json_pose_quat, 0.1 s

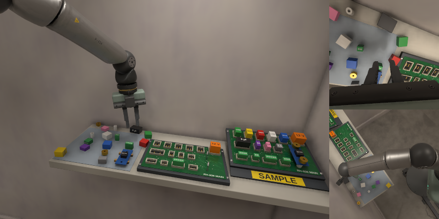R 650 73 84, 8 -10 -99, 90 -42 11, 25. Base. Camera 323 -486 401, 61 70 -37, 77 -63 6
{"arm": {"position": [0.650, 0.073, 0.084], "rotation": [0.062, 0.843, 0.535, 0.009], "gripper": 0.025}, "base": [0.000, 0.000, 0.000]}

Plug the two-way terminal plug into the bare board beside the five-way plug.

{"arm": {"position": [0.620, 0.111, 0.076], "rotation": [0.014, 0.890, 0.456, 0.003]}}
